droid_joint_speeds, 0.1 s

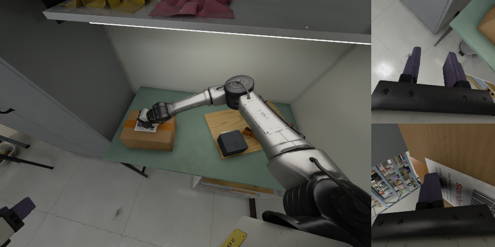R joints 80 34 -103 91 -125 24 122, 636 -72 140, 53 56 -64, -44 -46 -77, 0. L joints 88 79 -89 131 -121 59 48, 483 336 283, 66 -14 -74, -21 -98 0, 40. Torso joints 381. Base. Camera 214 -43 696, 41 -33 -85, -62 -78 0

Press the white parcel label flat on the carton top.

[0.00, 0.00, 0.00, 0.00, 0.00, 0.00, 0.00, 1.00, 0.00, 0.00, 0.00, 0.00, 0.00, 0.00, 0.00, 0.57, 0.000, 0.000, 0.000, 0.00]
